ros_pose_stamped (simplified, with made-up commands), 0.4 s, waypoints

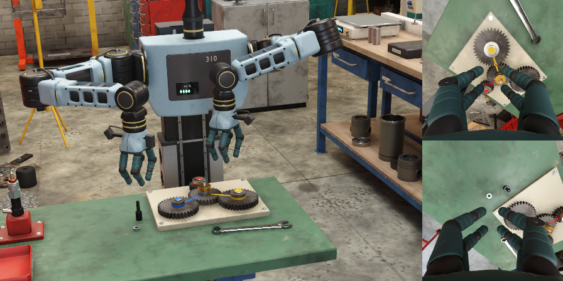R 421 -236 150, -1 0 -100, -79 61 1, 19, tips 18 -18 130, 19 17 129, -19 16 129, -19 -16 130. L 355 14 161, 0 0 -100, 68 -73 0, 29, tips 18 23 131, 19 -23 131, -19 -23 131, -19 23 131. Base. Camera 1954 -373 796, -92 20 -34, 23 97 -4
right_pose: {position: {x: 0.4210, y: -0.2363, z: 0.1500}, orientation: {x: 0.441, y: -0.897, z: -0.002, w: 0.003}}
right_gripper: {position: 0.0186}
right_thumb: {thumb_x: 0.0185, thumb_y: -0.0177, thumb_z: 0.1302}
right_index: {index_x: 0.0186, index_y: 0.0171, index_z: 0.1293}
right_middle: {middle_x: -0.0186, middle_y: 0.0156, middle_z: 0.1294}
right_ring: {ring_x: -0.0186, ring_y: -0.0162, ring_z: 0.1296}
left_pose: {position: {x: 0.3550, y: 0.0139, z: 0.1606}, orientation: {x: 0.931, y: 0.365, z: 0.000, w: 0.002}}
left_gripper: {position: 0.0295}
left_thumb: {thumb_x: 0.0184, thumb_y: 0.0229, thumb_z: 0.1311}
left_index: {index_x: 0.0186, index_y: -0.0227, index_z: 0.1311}
left_middle: {middle_x: -0.0186, middle_y: -0.0229, middle_z: 0.1309}
left_ring: {ring_x: -0.0186, ring_y: 0.0229, ring_z: 0.1306}
base: {forward: 0.0000, left: 0.0000, turn_left: 0.000}

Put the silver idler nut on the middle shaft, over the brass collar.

right_pose: {position: {x: 0.4320, y: -0.2492, z: 0.0949}, orientation: {x: 0.053, y: -0.999, z: 0.001, w: 0.002}}
right_gripper: {position: 0.0253}
right_thumb: {thumb_x: 0.0185, thumb_y: -0.0207, thumb_z: 0.1312}
right_index: {index_x: 0.0186, index_y: 0.0212, index_z: 0.1307}
right_middle: {middle_x: -0.0186, middle_y: 0.0209, middle_z: 0.1311}
right_ring: {ring_x: -0.0186, ring_y: -0.0209, ring_z: 0.1310}
left_pose: {position: {x: 0.3933, y: 0.1106, z: 0.2132}, orientation: {x: 0.931, y: 0.365, z: -0.001, w: -0.002}}
left_gripper: {position: 0.0290}
left_middle: {middle_x: -0.0186, middle_y: -0.0222, middle_z: 0.1313}
left_ring: {ring_x: -0.0186, ring_y: 0.0223, ring_z: 0.1305}
base: {forward: -0.0001, left: -0.0001, turn_left: 0.000}
